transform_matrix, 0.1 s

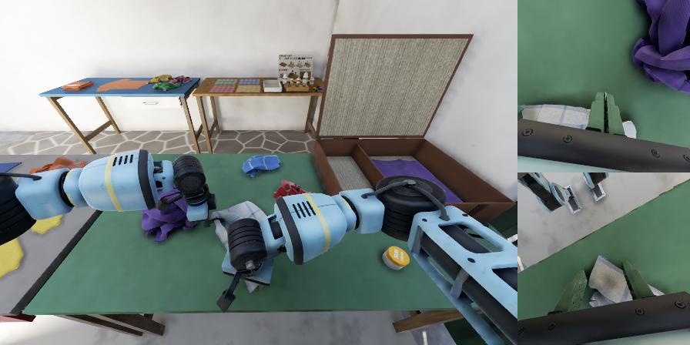R 326 25 847, -1 0 -100, 24 97 0, 56. L 480 168 889, 0 -1 -100, 98 18 0, 2. Base. Head 0 41. Camera 170 0 1376, 75 0 -66, 0 -100 0
right matrix: -0.970 0.243 -0.013 0.326 0.243 0.970 0.005 0.025 0.014 0.001 -1.000 0.847; gripper: 0.056
left matrix: -0.182 0.983 -0.004 0.480 0.983 0.182 -0.005 0.168 -0.004 -0.005 -1.000 0.889; gripper: 0.002
base: 0.000 0.000 0.000
head: -0.001 0.722

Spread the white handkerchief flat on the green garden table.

right matrix: -0.978 0.207 -0.013 0.325 0.207 0.978 0.004 0.025 0.014 0.001 -1.000 0.835
left matrix: -0.180 0.984 -0.005 0.480 0.984 0.180 -0.003 0.167 -0.003 -0.005 -1.000 0.889
head: -0.001 0.724
